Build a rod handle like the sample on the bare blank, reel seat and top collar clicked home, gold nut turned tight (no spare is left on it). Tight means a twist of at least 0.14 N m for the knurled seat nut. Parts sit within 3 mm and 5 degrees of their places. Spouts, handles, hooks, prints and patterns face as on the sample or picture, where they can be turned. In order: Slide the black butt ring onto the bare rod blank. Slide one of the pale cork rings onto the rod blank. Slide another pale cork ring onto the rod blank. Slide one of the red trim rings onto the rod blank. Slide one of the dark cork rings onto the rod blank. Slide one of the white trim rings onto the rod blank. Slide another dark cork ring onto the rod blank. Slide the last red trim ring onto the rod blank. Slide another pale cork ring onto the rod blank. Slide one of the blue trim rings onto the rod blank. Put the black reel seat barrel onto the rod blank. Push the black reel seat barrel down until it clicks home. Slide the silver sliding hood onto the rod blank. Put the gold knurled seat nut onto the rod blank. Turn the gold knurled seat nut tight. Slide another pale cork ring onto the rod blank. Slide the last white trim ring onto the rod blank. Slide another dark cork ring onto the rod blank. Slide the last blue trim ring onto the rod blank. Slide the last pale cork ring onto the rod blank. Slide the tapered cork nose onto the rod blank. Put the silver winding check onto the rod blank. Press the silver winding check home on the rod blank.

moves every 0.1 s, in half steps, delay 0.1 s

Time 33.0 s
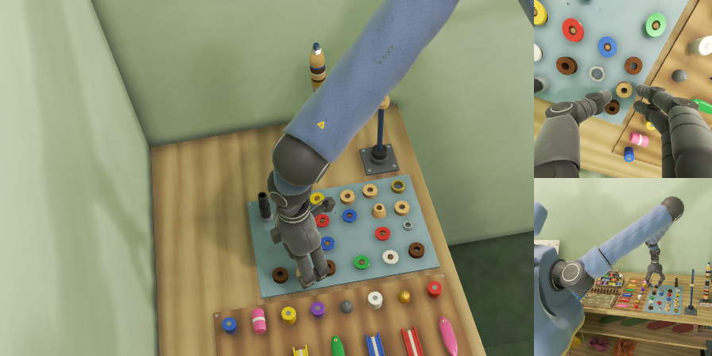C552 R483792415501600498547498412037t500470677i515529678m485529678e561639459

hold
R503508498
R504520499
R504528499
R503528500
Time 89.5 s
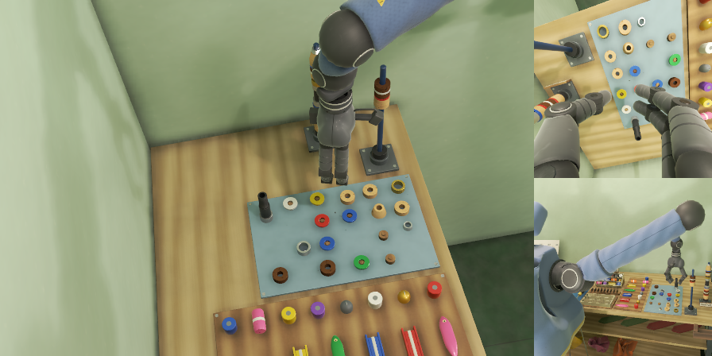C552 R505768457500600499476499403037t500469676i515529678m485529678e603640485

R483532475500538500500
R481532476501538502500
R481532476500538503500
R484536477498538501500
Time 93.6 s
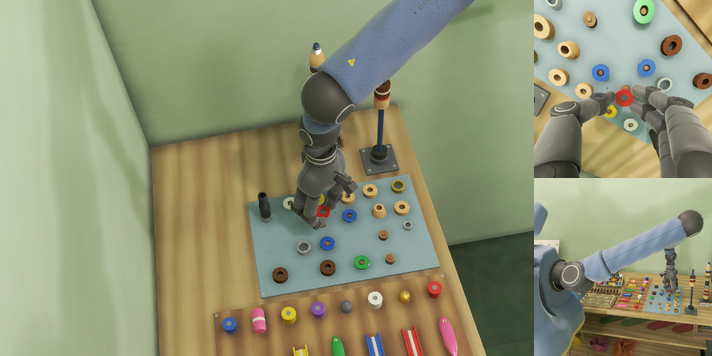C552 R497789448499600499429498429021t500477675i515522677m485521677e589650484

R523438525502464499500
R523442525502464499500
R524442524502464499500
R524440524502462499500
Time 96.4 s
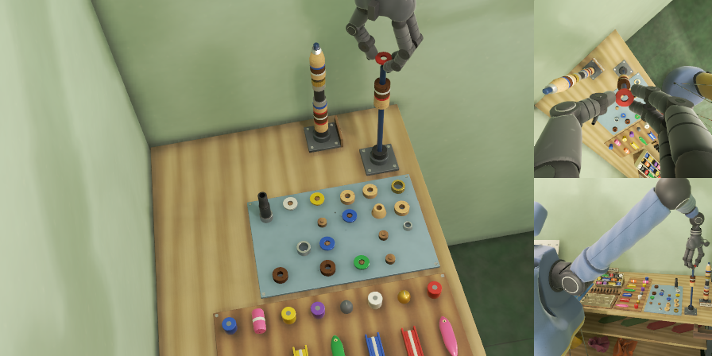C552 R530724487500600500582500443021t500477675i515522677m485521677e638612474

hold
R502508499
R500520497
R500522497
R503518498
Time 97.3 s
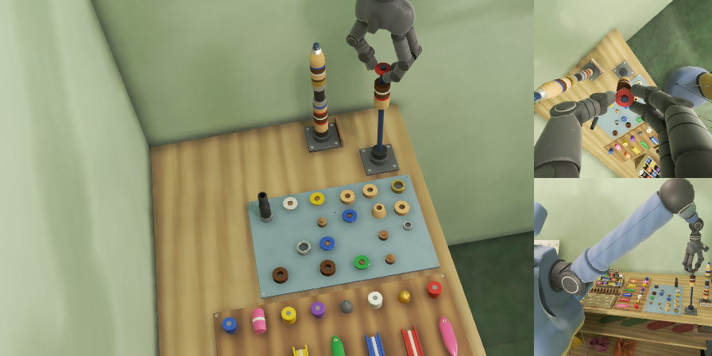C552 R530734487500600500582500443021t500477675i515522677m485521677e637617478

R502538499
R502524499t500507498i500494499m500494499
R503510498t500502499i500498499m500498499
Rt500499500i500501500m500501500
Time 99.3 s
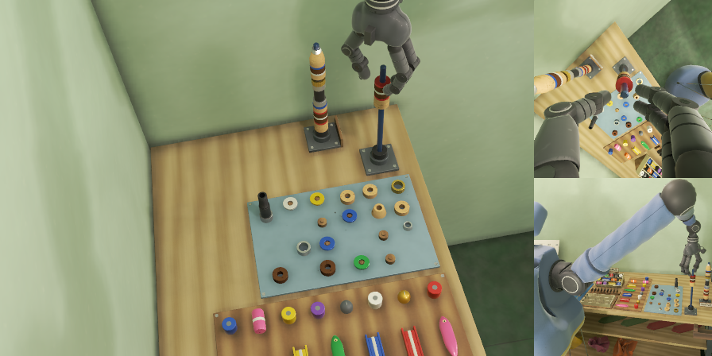C552 R526735480500600500583500444038t500469676i515529678m485529678e633617478

R479514450500472500500
R491518459498466501500
R495520461498464501500
R496522462500462500500
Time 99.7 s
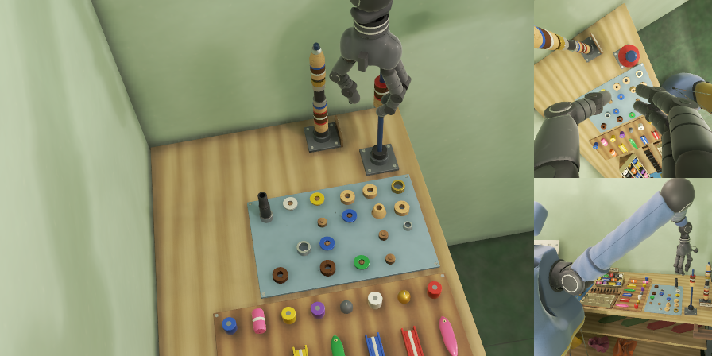C552 R522739472500600500592500461038t500469676i515529678m485529678e628617477

R494524464500462500500
R497526467498462501500
R499528470498464501500
R500528474500464500500
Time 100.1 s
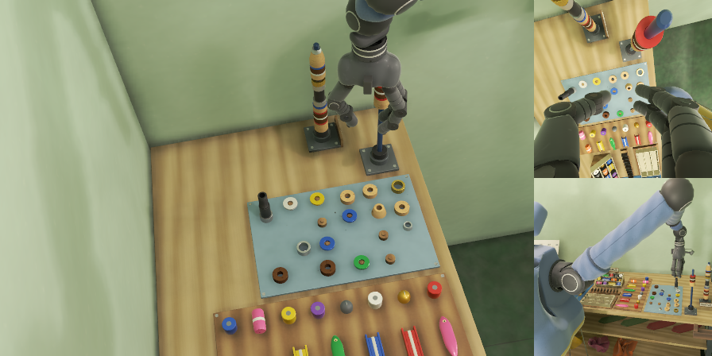C552 R521746464500600500600500492038t500469676i515529678m485529678e623616475

R500528477500464500500
R500530480500464500500
R500532484500464500500
R503534488498462501500
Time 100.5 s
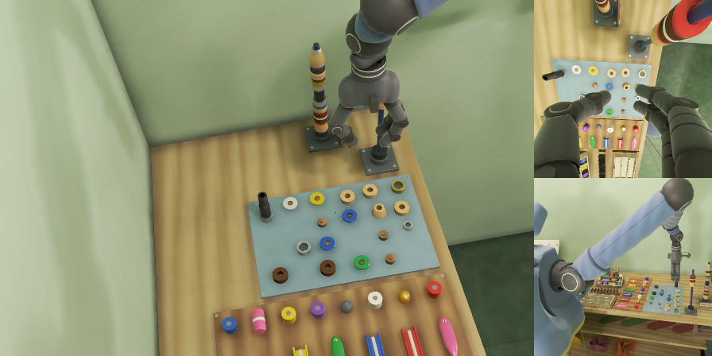C552 R521752460501600501599499516038t500469676i515529678m485529678e620617475

R503534490498462501500
R503536495500464500500
R503538498500464500500
R504538499500464500500
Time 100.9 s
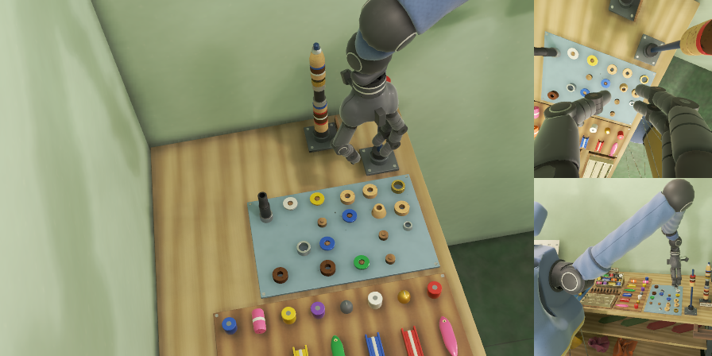C552 R521762459501600500589499546038t500469676i515529678m485529678e614619475

R507540502500464500500
R507542505500464500500
R505540506500464500500
R503542508501462502500
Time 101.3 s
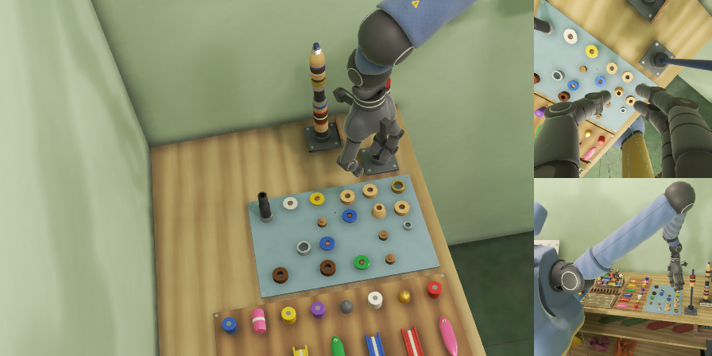C552 R521770460501600501575499566038t500469676i515529678m485529678e611621476

R506544508501464502500
R508546507500464500500
R506544508500464500500e475518504
R504542505498468501500e475520504
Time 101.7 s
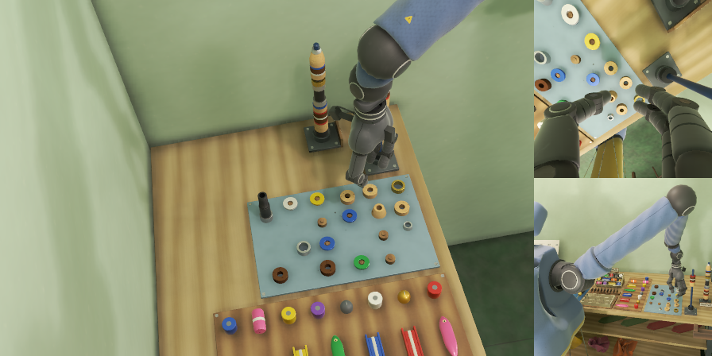C552 R522782462501600501551499586038t500469676i515529678m485529678e605625476

R504540505501476502500
R504536502501486502500
R503530500
R503516500
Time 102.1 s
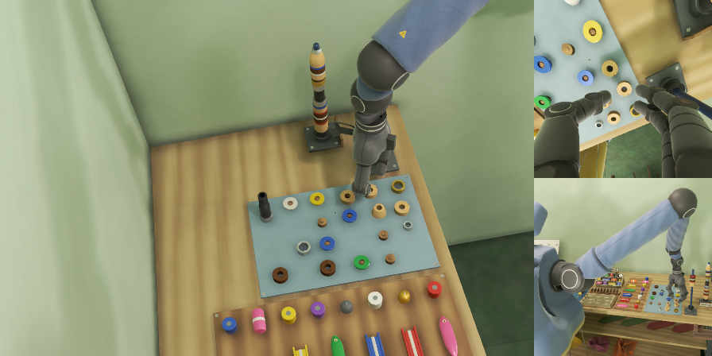C552 R522790463501600501540499592038t500469676i515529678m485529678e602627477

hold
hold
hold
hold
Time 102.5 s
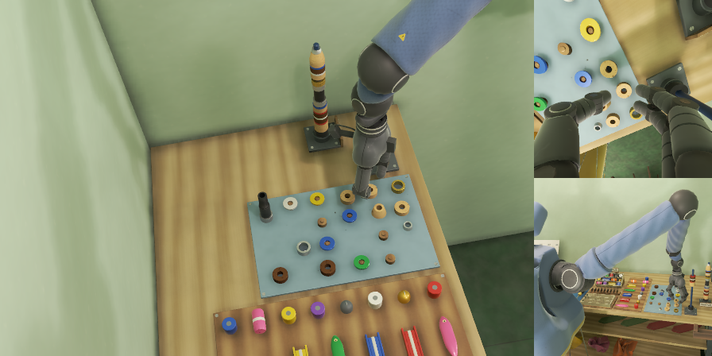C552 R523792463500600501540499591038t500469676i515529678m485529678e601629478

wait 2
R500508497
R502520499
R502528499
R503528498
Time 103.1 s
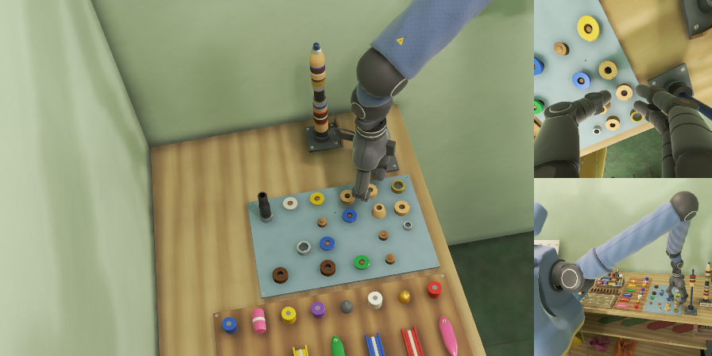C552 R522795463500600501540499591038t500469676i515529678m485529678e600631478

R503522498
R503514498
R500506497
Rt500503501i500496500m500495500
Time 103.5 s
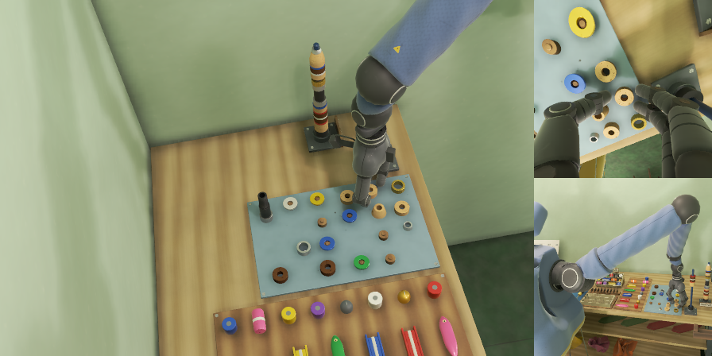C552 R523799463500600501540499591038t500469676i515529678m485530678e598634479

Rt500511501i500489500m500489500
Rt500504499i500496499m500496499
Rt500511497i500492498m500492498
Rt500516494i500488496m500488496
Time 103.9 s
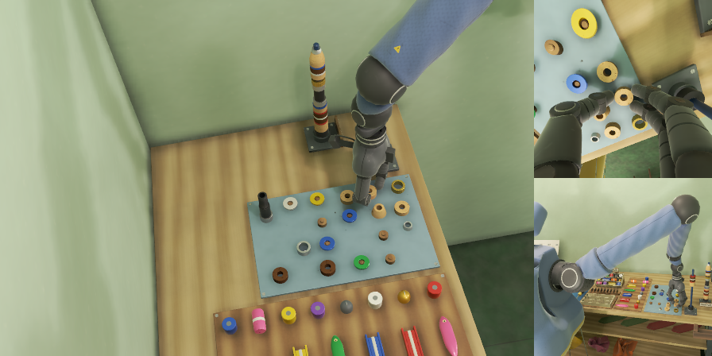C552 R522799463500600500540500592026t500474676i515523678m485523678e598634480

hold
Rt500513496
hold
hold
R504498499
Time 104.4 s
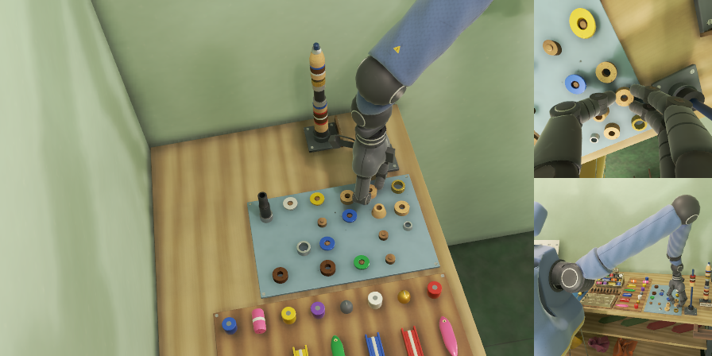C552 R522800463500600501540499591021t500477675i515520677m485521677e598634480

R503496498
R503492498
R502488499
R502484499
R500482497
R500476497
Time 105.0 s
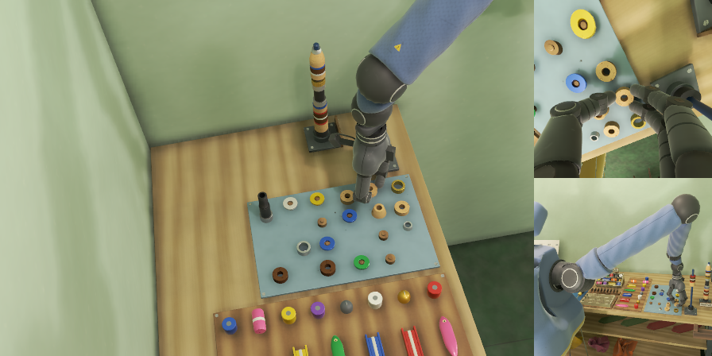C552 R522798463500600501540499591021t500477675i515520677m485521677e599633479

R502472499
R503466498500504500500
R503460498500510500500
R500452497500518500500
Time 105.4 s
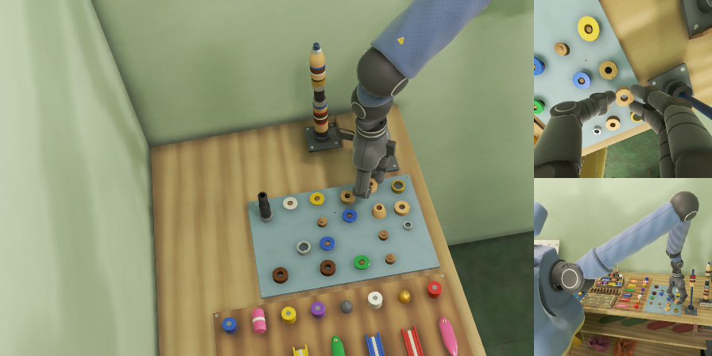C552 R522793463500600501541499591021t500477675i515520677m485521677e601630478

R499446496500524500500
R501436494499530498500
R501424494500534500500
R499418493500536500500
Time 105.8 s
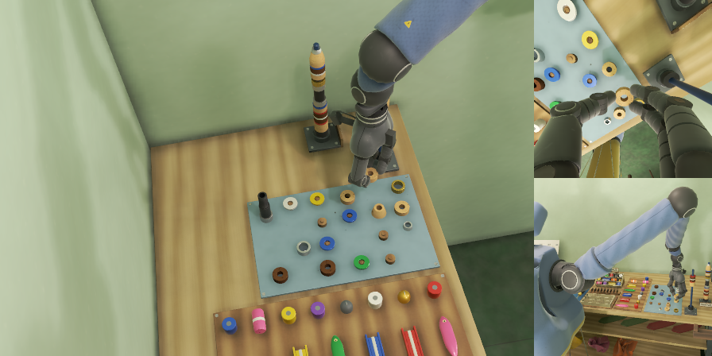C552 R522782462500600501556499583021t500477675i515520677m485521677e607625477

R499416493500538500500
R499418493502538499500
R499418493499538498500
R499418493499538498500
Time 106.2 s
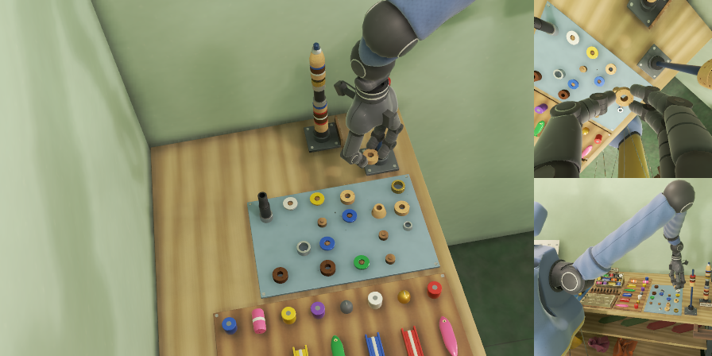C552 R522764461500600501577499564021t500477675i515520677m485521677e615618475

R499416496500538500500
R499418496500538500500
R500422497500538500500
R504428502502538499500
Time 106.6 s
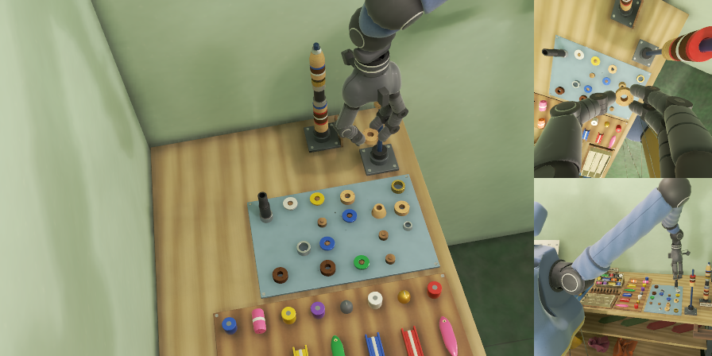C552 R522745461500600500594500535021t500477675i515520677m485521677e624612472

R506432508502538499500
R507440515500538500500
R508448519500538500500
R511456524499538498500
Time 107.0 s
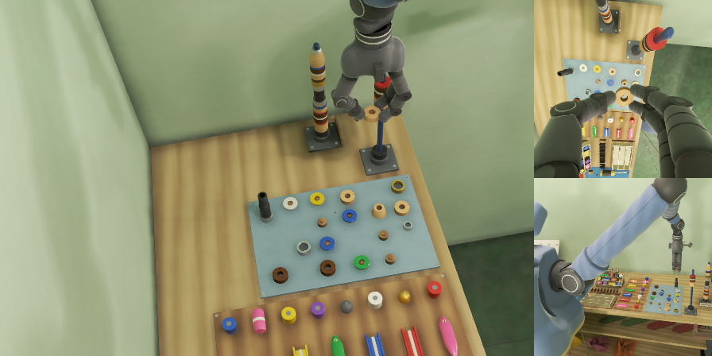C552 R522733463500600501599500511021t500477675i515520677m485521677e628609470

R511460530500538500500
R514468534500538500500
R517476540500538500500
R519482546502538499500
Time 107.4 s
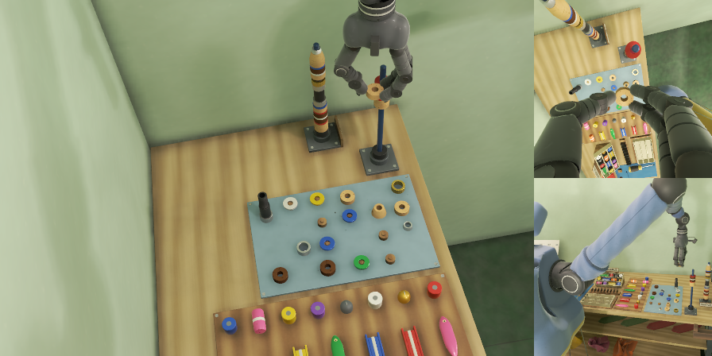C552 R524725469500600500598500482021t500477675i515520677m485521677e633609470

R520488551502538499500
R519494554500536500500
R520500551500534500500e511514514
R517502540502526499500
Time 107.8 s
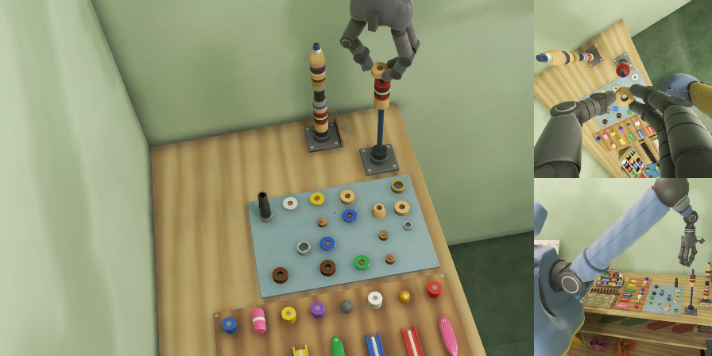C552 R528722481500600499589500455021t500477675i515520677m485521677e637611473

R511500524503516500500
R506500511
hold
hold
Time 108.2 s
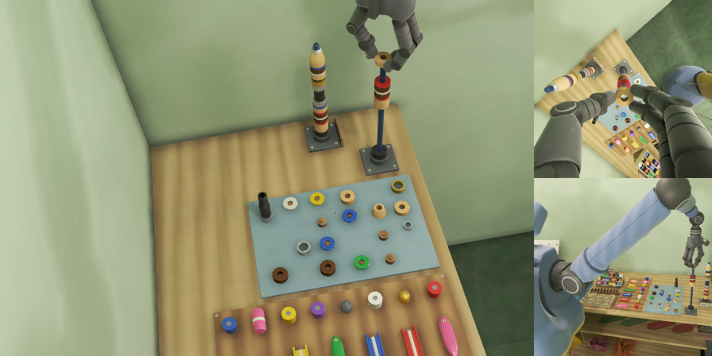C552 R530724487500600500582500443021t500477675i515520677m485521677e639612474

R502496496
hold
hold
R503508498
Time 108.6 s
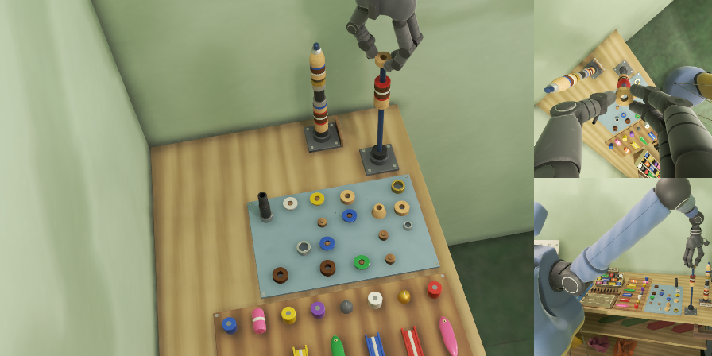C552 R530724487500600500582500443021t500477675i515520677m485521677e639612474

R503518498
R503524498
R503524498
R503532498
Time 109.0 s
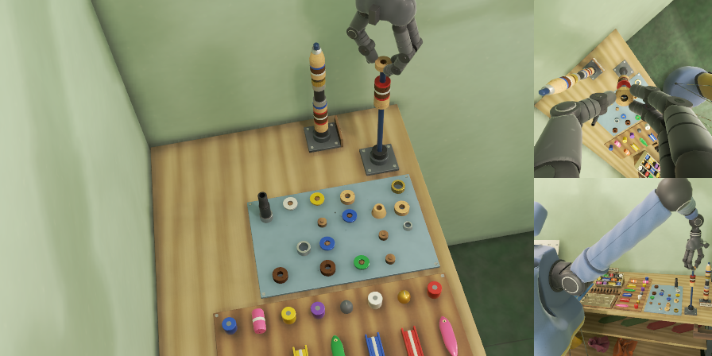C552 R530728487500600500582500443021t500477675i515520677m485521677e638615476

R503542498
R502544499
R502536499t500509497i500493498m500492497
R503520498t500503499i500498499m500497499
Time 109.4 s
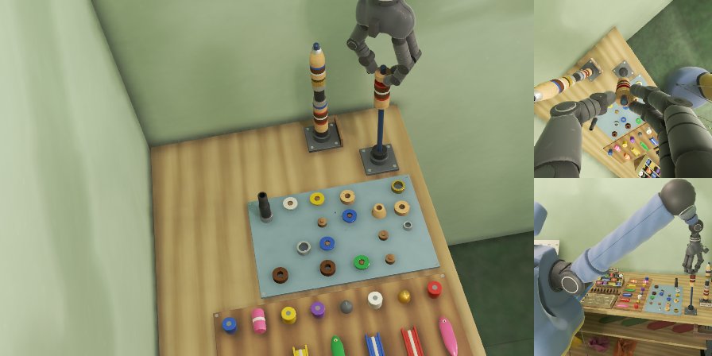C552 R530735487500600500582500443021t500477675i515520677m485521677e637618479

Rt500499500i500501500m500501500
Rt500498500i500502500m500502500
Rt500497500i500504500m500504500
Rt500496500i500504500m500504500
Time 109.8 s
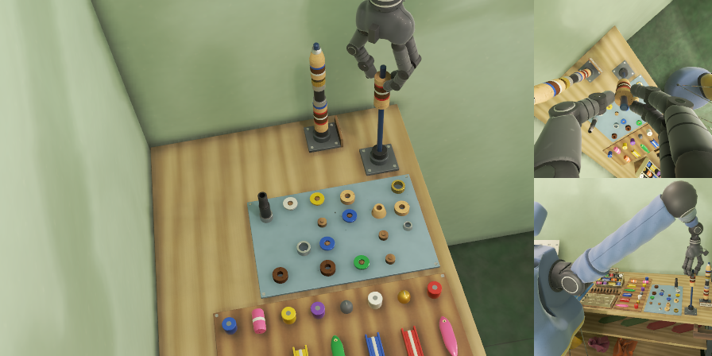C552 R530738487500600500582500443025t500475676i515522677m485523677e637620480

R502496496t500495501i500506501m500506501
Ri500505501
Ri500504501
hold
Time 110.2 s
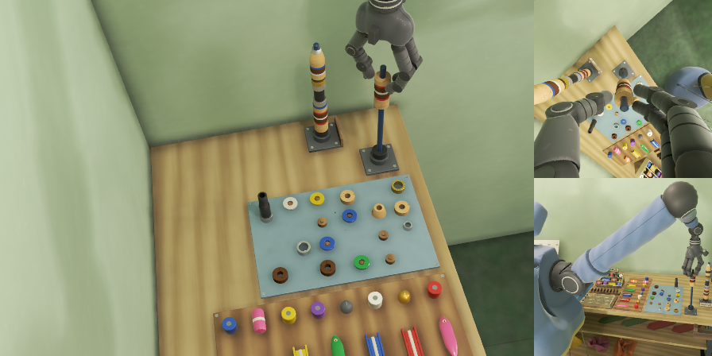C552 R530738487500600500582500443035t500470676i515527678m485528678e637620480

hold
R500478497
R498462491
R480468465
R463492440500502500500
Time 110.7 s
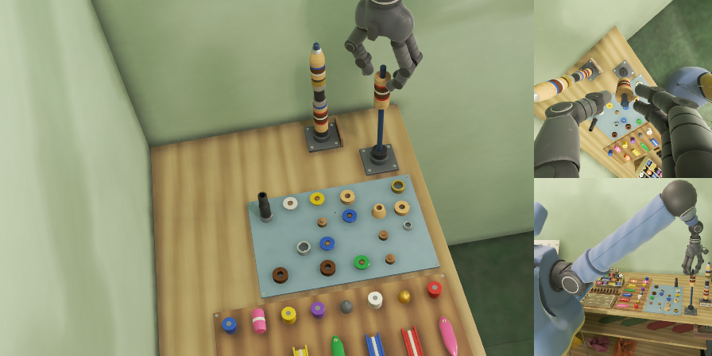C552 R530734487500600500583500443037t500470677i515529678m485529678e637618479

R458528431500504500500
R462558433499506498500
R473576440499508498500
R479584448498508501500
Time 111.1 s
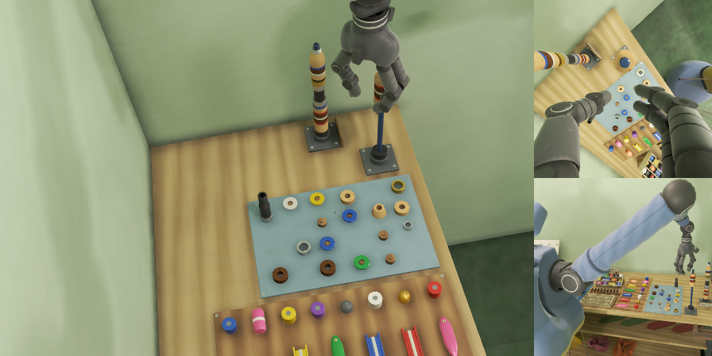C552 R520741472501600500580499441037t500470677i515529678m485529678e624621479

R482586448498508501500
R480584449498508501500
R480586449498506501500
R482586451498506501500
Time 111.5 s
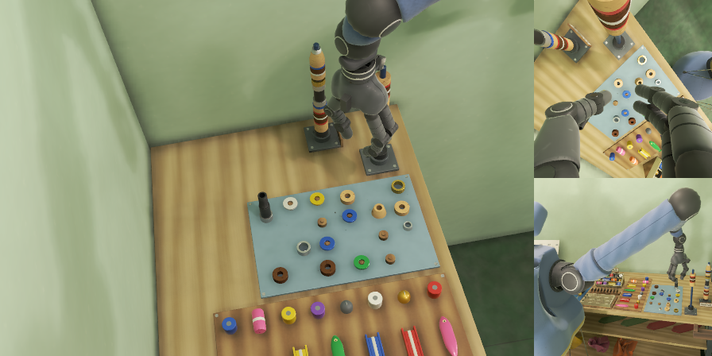C552 R516761461501600500577499436037t500470677i515529678m485529678e612629482

R482586451498508501500
R480586452498508501500
R485582461500506503500
R489572470500506503500
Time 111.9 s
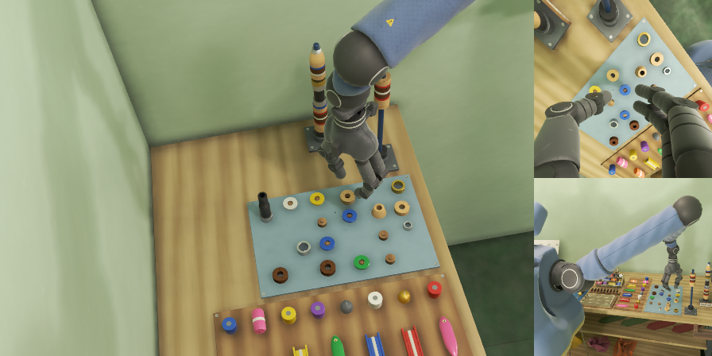C552 R511780451502600499573498432037t500470677i515529678m485529678e598638482

R496554482
R499534493
R502514496
hold
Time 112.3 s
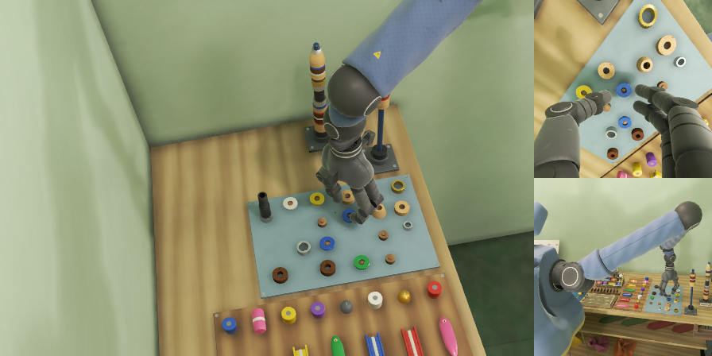C552 R510791448501600499572498430037t500470677i515529678m485529678e593642482

hold
hold
hold
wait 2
R502510499
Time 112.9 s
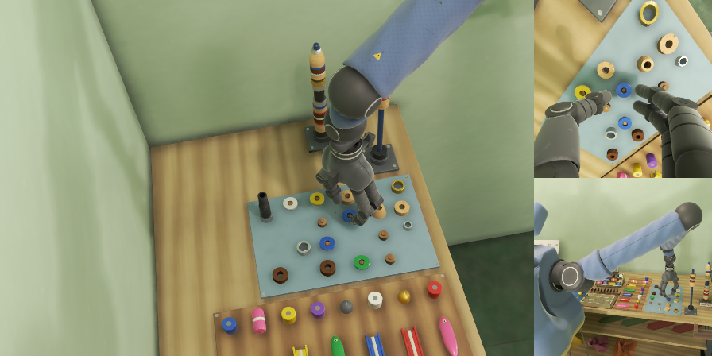C552 R510791448501600499572499431037t500470677i515529678m485529678e593642482

R502522499
R503528500
R502526499
R503522498
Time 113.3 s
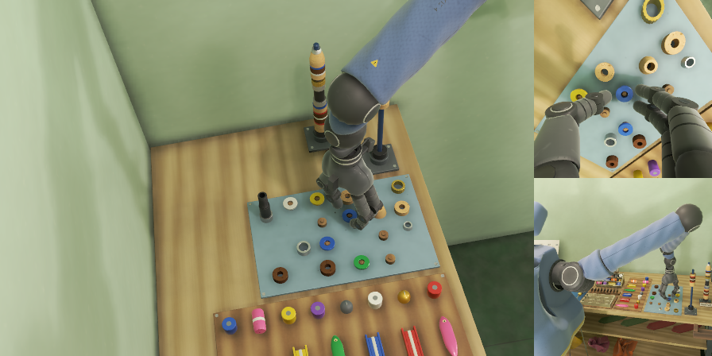C552 R510796448501600499572499430037t500470677i515529678m485529678e591644482

R503516498
R502506499
hold
Rt500499500
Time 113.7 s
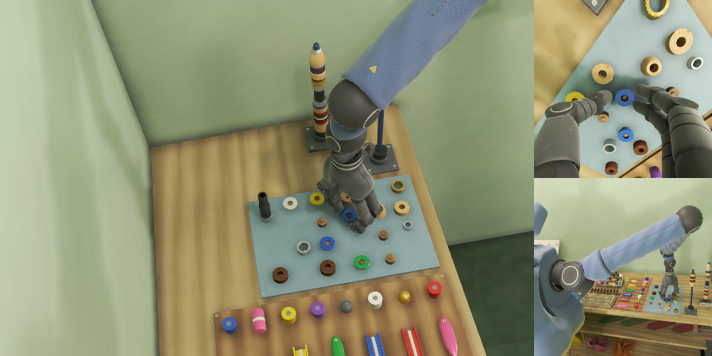C552 R510799448501600499572499430036t500470676i515529678m485529678e590646483

Rt500503500i500496500m500496500
Rt500507500i500493500m500493500
Rt500504499i500497499m500496499
R503502498t500510497i500493498m500493498
Rt500513496i500491497m500490497
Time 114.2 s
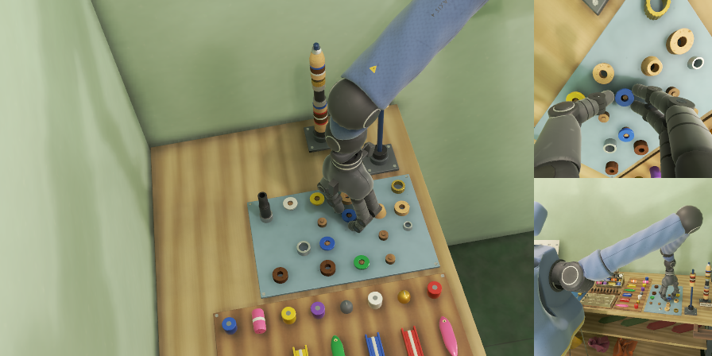C552 R509800448500600499572499430026t500475675i515524677m485523677e590646483

hold
Rt500509498
Ri500492498m500491498
hold
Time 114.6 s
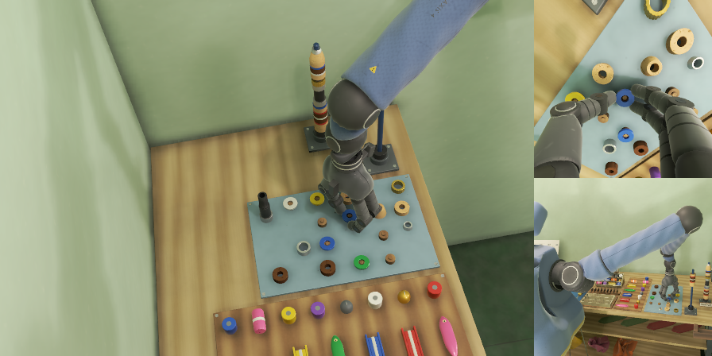C552 R510800448501600499572499431021t500478675i515522677m485522677e590646483

R503496498
R503482498
R503460500
R506434508500498500500
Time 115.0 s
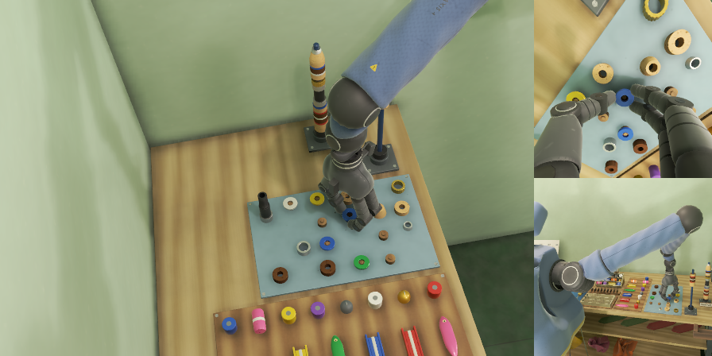C552 R510796448501600499572499430021t500477676i515521677m485522677e592645483

R512416519500496500500
R519408528502496499500
R522406534502496499500
R521406537502494499500
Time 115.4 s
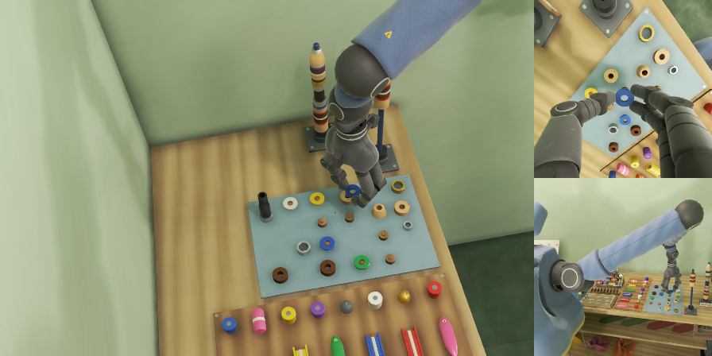C552 R513780453500600499574499432021t500477676i515521677m485522677e601639484

R521406540502494499500
R521404540502494499500
R521404537
R521404537502496499500e545456483
